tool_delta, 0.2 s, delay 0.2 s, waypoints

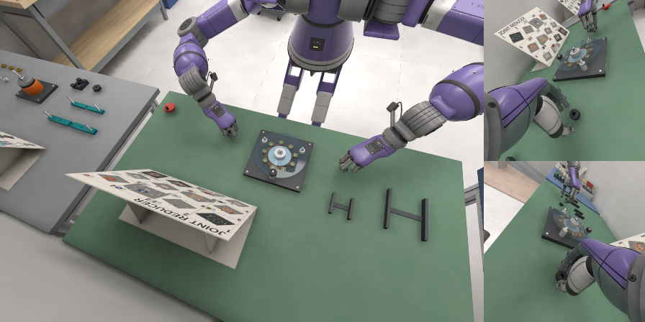R -102 666 493, 0 100 0, 75 0 -66, 16, tips 15 31 124, 24 62 126, 6 61 125, -10 41 57. L 306 652 329, 0 100 0, 95 0 32, 35, tips 15 -22 124, 24 -72 125, 6 -71 125, -10 -40 66. Base. Camera 696, -7 88 48, 100 8 0

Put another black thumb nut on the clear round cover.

R510528478500500499485t502518494i498488496m500493497r500501498 L500500500500500500499t500500500r500500500 B500500500
